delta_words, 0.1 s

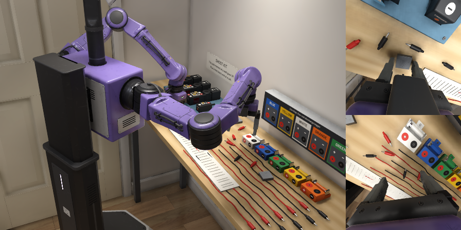R 272 706 1191, 0 100 0, 96 0 -29, 88. L 21 797 1472, 0 100 0, 64 0 -77, 49. Base. Camera 823, 1 48 88, 100 -1 0

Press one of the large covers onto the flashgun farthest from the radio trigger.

R right 0 L right 1 down 12 tipaway 0
